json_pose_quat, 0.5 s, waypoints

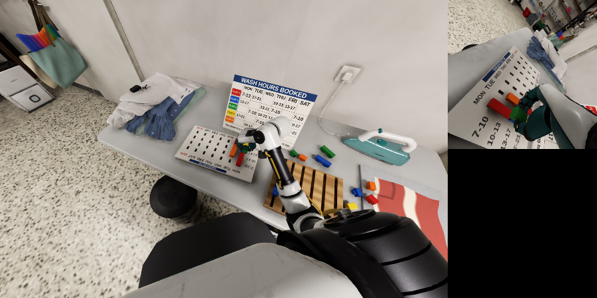R 446 -253 850, 10 -15 -98, 66 75 -5, 19, tips 14 29 124, 23 62 126, 6 63 125, -10 43 56, -22 42 51. Base. Head -17 52. Camera 86 -26 1419, 55 -18 -81, -30 -95 1
{"arm": {"position": [0.446, -0.253, 0.850], "rotation": [0.077, 0.352, 0.931, -0.054], "gripper": 0.019, "thumb": [0.014, 0.029, 0.124], "index": [0.023, 0.062, 0.126], "middle": [0.006, 0.063, 0.125], "ring": [-0.010, 0.043, 0.056], "little": [-0.022, 0.042, 0.051]}, "base": [0.000, 0.000, 0.000], "head": [-0.302, 0.901]}

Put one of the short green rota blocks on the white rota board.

{"arm": {"position": [0.449, -0.181, 0.818], "rotation": [0.104, 0.328, 0.938, 0.039], "gripper": 0.004, "thumb": [0.016, 0.046, 0.118], "index": [0.022, 0.052, 0.123], "middle": [0.006, 0.056, 0.122], "ring": [-0.010, 0.044, 0.056]}, "head": [-0.300, 0.899]}
